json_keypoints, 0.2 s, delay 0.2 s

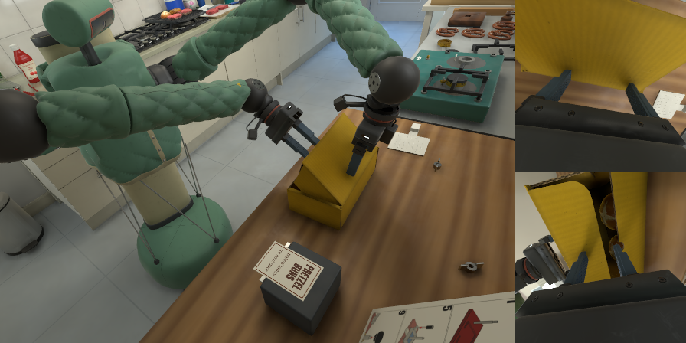R 714 317 943, 79 23 -57, -55 -16 -82, 48. L 824 379 935, -20 -6 -98, -28 96 -1, 100. Base. Camera 1136 -98 1402, -65 38 -66, 60 78 -15
{"right": {"points": [619.7, 289.4, 1011.7, 733.0, 322.4, 971.2, 695.9, 311.4, 915.5]}, "left": {"points": [847.8, 386.4, 1052.4, 807.3, 436.4, 934.7, 841.2, 321.1, 935.4]}, "base": [0.0, 0.0, 0.000]}

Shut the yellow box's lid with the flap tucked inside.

{"right": {"points": [624.6, 290.4, 1017.1, 733.7, 322.5, 966.1, 691.9, 310.4, 914.0]}, "left": {"points": [844.1, 385.3, 1050.4, 805.0, 435.9, 932.4, 838.9, 320.5, 933.0]}}
